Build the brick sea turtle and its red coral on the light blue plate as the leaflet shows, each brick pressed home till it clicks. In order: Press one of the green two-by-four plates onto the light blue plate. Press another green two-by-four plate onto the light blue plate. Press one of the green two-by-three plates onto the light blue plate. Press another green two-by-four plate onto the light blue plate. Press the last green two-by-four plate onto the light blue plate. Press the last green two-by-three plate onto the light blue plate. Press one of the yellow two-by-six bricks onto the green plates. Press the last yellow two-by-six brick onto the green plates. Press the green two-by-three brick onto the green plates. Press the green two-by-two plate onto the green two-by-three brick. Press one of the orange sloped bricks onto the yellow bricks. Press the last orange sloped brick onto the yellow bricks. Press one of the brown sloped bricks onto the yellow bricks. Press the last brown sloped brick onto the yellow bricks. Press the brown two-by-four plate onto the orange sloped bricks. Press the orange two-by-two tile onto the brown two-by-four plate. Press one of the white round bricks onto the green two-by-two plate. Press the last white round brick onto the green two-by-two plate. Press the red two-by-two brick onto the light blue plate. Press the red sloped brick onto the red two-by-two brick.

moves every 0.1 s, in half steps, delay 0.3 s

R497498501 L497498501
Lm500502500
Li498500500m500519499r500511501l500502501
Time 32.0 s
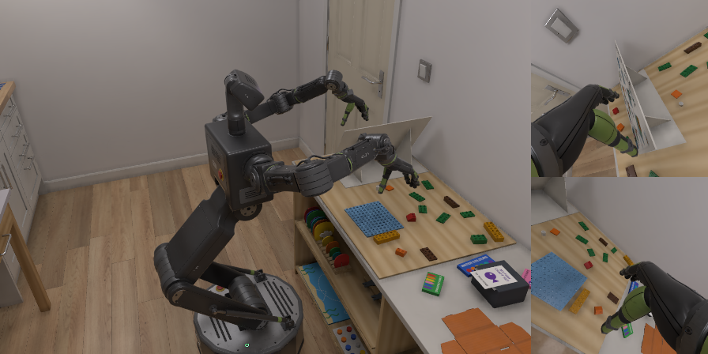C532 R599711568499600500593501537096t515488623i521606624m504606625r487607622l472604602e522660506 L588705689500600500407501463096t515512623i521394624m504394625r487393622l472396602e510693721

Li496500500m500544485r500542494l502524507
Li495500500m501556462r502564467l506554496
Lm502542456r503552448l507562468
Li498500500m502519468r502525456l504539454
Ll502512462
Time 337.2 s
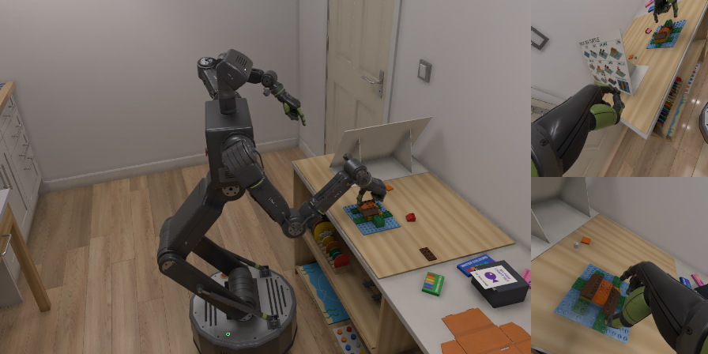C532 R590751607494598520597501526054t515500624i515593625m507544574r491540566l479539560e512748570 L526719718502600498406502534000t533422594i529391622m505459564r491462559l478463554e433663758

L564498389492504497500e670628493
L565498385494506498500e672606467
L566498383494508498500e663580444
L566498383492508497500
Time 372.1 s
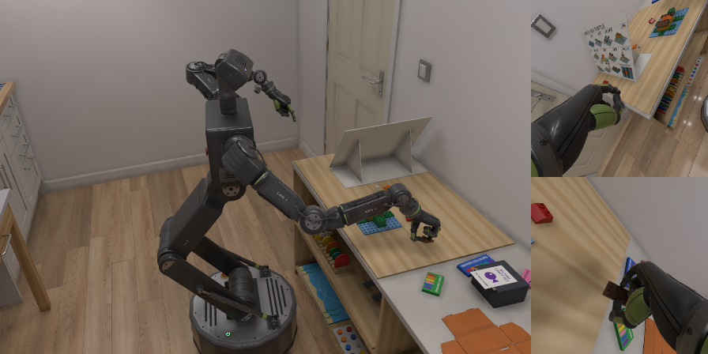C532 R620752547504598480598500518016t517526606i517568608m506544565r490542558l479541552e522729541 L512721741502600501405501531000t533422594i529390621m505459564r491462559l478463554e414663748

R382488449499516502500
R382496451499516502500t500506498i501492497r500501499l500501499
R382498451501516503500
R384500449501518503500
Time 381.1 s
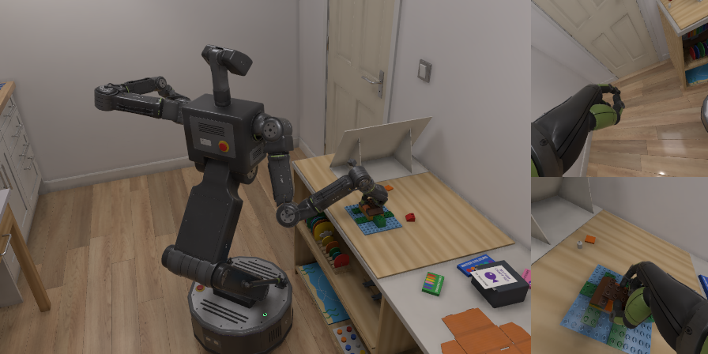C532 R594762616490596526597503525016t516525607i517567607m506544564r489543556l478541552e510750587 L393721759501600502419502441000t533422594i529390621m505459564r491462559l478463554e330663685

R502528501
R500526500
R500530500
R500532500
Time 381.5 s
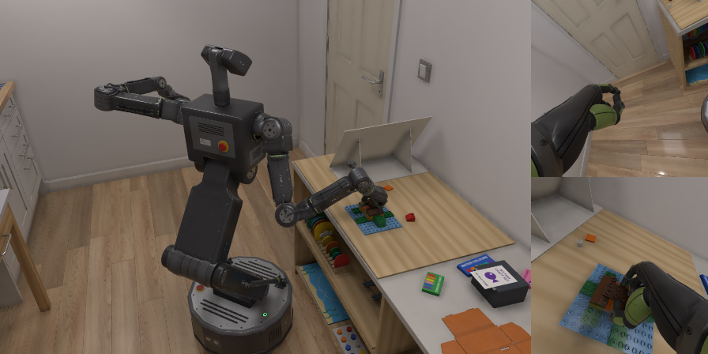C532 R594764616490596526597503525016t517525606i517567607m506545563r489543556l478541551e509750588 L393721759501600502419502441000t533422594i529390621m505459564r491462559l478463554e330663685

R500534500
hold
Rt501519494
hold
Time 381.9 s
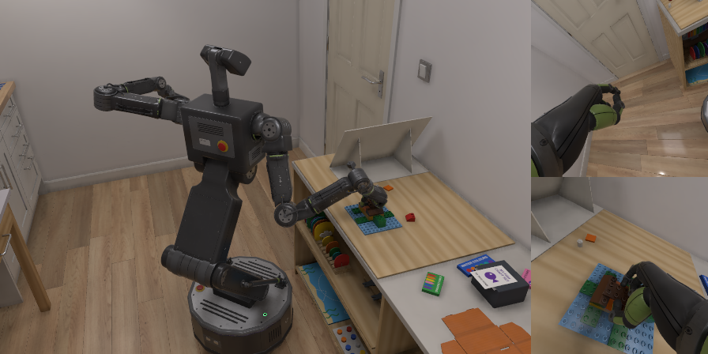C532 R594764616491596526597502525017t518525605i517568606m506545563r489543556l478541551e509750588 L393721759501600502419502441000t533422594i529390621m505459564r491462559l478463554e330663685

hold
R502514501t500510498i501490498
R502498501t500501500i500499500
R502496501t500498500i500502500
R502492505t500496500i500504500
R510476520496498499500t500496500
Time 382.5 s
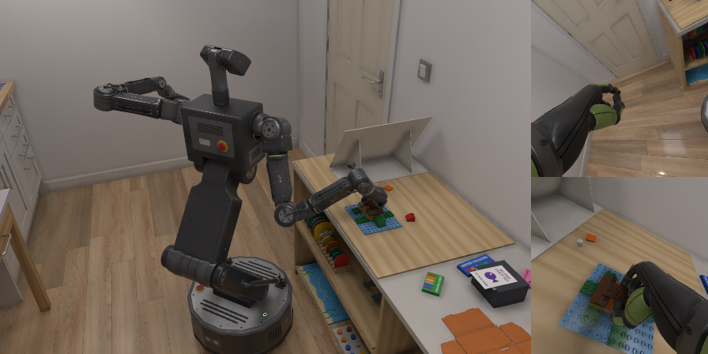C532 R594764616489596526597504525017t517525606i517567606m506545563r489543556l478541551e510750588 L394721759501600502419502441000t533422594i529390621m505459564r491462559l478463554e330663685

R525464543494494498500i499503500m500499502r500499502l500500501
R549472574491488495500t499499500i499502501m500499506l501499504
R564490596487484494500i499502501m500498507r500498506l501499503
R571498607484480492500t499499501m500499507r500499504l501498505
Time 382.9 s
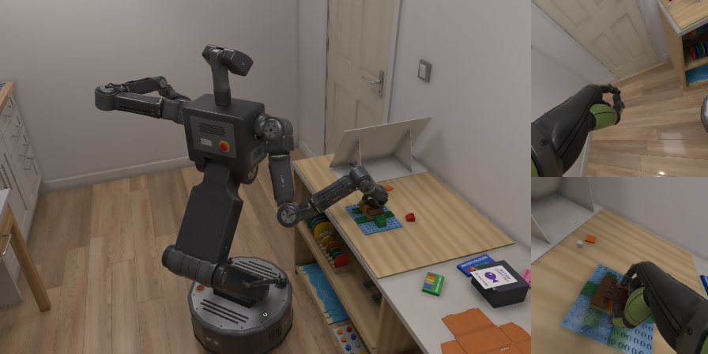C532 R595761618489596524596504526022t518521606i517571606m506545563r489543556l478541551e515749587 L394721759501600502419502441000t533422594i529390621m505459564r491462559l478463554e330663685

R571500607482480490500m500500505l500500503
R569500606483480488500i500501500m500501504r500500502l500500503
R566504603483480488500r500500502
R556522589487482489500l501500502
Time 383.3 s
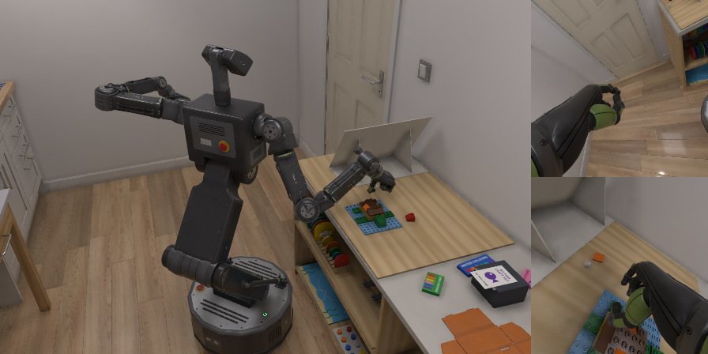C532 R608759638491599513593503538023t517520606i517573607m506543571r490541561l478540556e534746593 L394721759501600502419502441000t533422594i529390621m505459564r491462559l478463554e330663685

R543540570491486490500r500500502
R526546541496492494500r500500502
R511538518499496496500l500499501
R502524505
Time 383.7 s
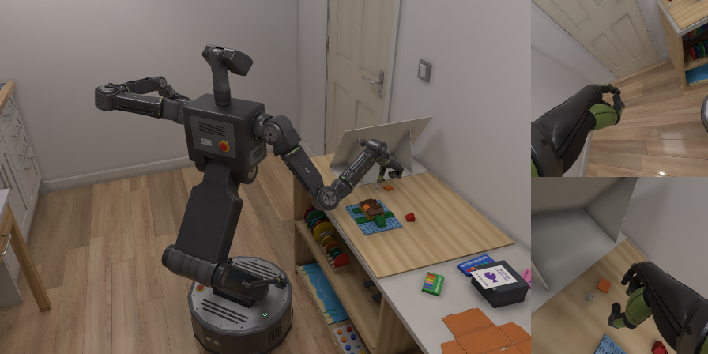C532 R621762657497600501587502550024t517520606i517574607m506544574r490541564l478540558e547742602 L394721759501600502419502441000t533422594i529390621m505459564r491462559l478463554e330663685

Rr500499501
Rl501500500
hold
R499502502
